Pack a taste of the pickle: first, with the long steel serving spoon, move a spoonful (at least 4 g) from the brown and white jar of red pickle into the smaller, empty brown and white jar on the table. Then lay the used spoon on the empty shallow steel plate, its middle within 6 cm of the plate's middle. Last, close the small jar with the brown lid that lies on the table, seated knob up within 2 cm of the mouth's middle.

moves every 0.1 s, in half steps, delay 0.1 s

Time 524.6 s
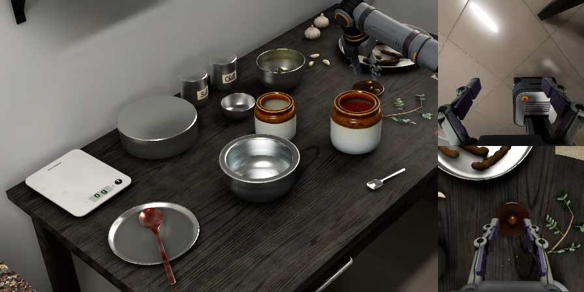C535 R577748684525593528575500434045e616705607 L527805429500600500499500600106e608754430

hold
hold
hold
hold
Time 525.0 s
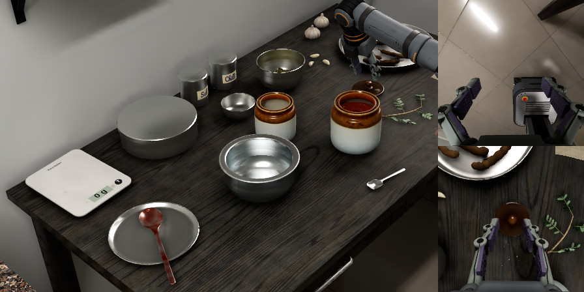C535 R577748684525593528575500434045e616705607 L527805429500600500499500600106e608754430

hold
hold
hold
hold
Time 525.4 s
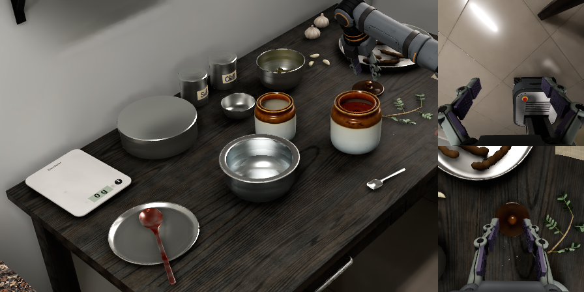C535 R577748684525593528575500434045e616705607 L527805429500600500499500600106e608754430

hold
hold
hold
hold
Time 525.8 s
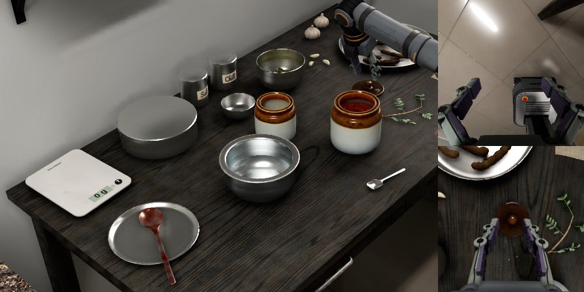C535 R577748684525593528575500434045e616705607 L527805429500600500499500600106e608754430

hold
hold
hold
hold
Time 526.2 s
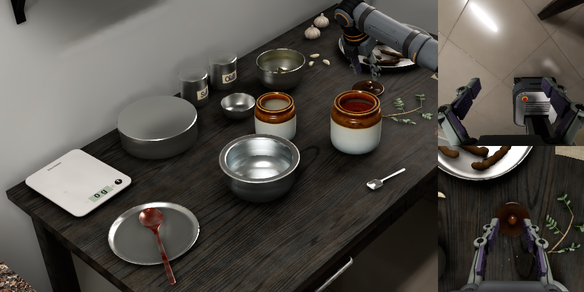C535 R577748684525593528575500434045e616705607 L527805429500600500499500600106e608754430

hold
hold
hold
hold
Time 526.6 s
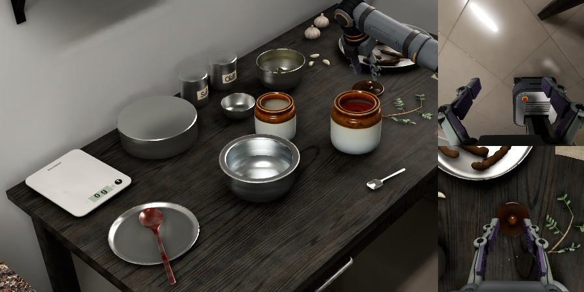C535 R577748684525593528575500434045e616705607 L527805429500600500499500600106e608754430

hold
hold
hold
hold
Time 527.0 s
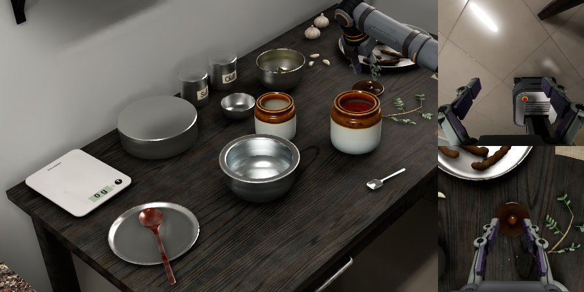C535 R577748684525593528575500434045e616705607 L527805429500600500499500600106e608754430

hold
hold
hold
hold
